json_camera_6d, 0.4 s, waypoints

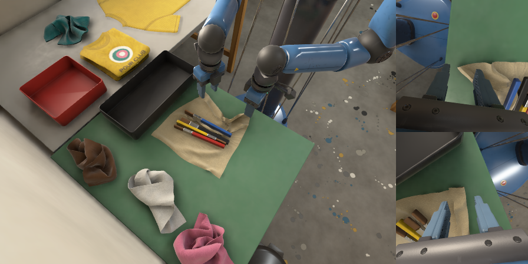R 35 -151 824, -1 47 88, 82 -50 27, 45. L 190 -83 793, -1 47 88, -61 70 -38, 43. Base. Camera 1503, 1 -47 -88
{"right": {"position": [0.035, -0.151, 0.824], "rotation": [-0.569, -0.727, 0.384, 0.822, -0.499, 0.273], "gripper": 0.045}, "left": {"position": [0.190, -0.083, 0.793], "rotation": [0.796, 0.537, -0.280, -0.606, 0.700, -0.379], "gripper": 0.043}, "base": [0.000, 0.000, 0.000]}

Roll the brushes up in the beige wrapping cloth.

{"right": {"position": [0.033, -0.119, 0.822], "rotation": [-0.555, -0.740, 0.380, 0.832, -0.485, 0.269], "gripper": 0.040}, "left": {"position": [0.189, -0.078, 0.806], "rotation": [0.801, 0.535, -0.270, -0.599, 0.704, -0.382], "gripper": 0.043}, "base": [0.000, 0.000, 0.000]}
